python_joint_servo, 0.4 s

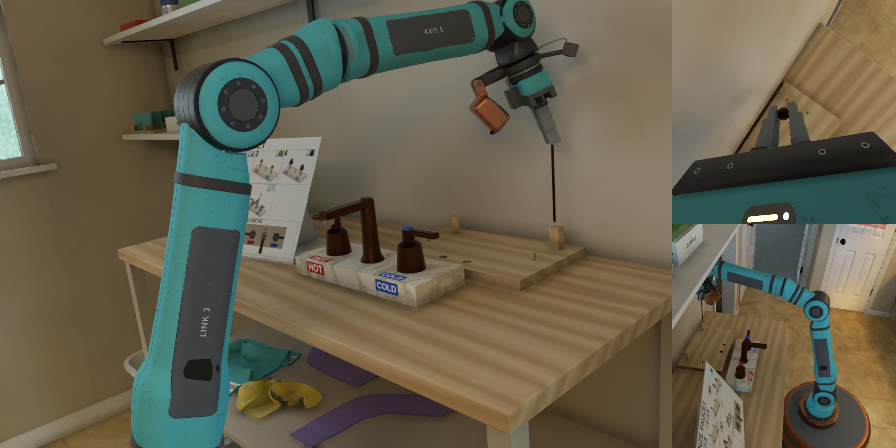R joints 4 12 74 -12 78 -144, 836 -97 240, 26 -21 -94, -63 -78 0, 14. Base. Camera -113 -763 382, 54 81 -23, 81 -58 -11
arm.servo_j([0.069, 0.213, 1.287, -0.201, 1.356, -2.515])
arm.gripper.move(0.014)
base.move(0.000, 0.000, 0.000)

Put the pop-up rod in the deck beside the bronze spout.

arm.servo_j([0.022, 0.129, 1.357, -0.320, 1.520, -1.960])
arm.gripper.move(0.007)
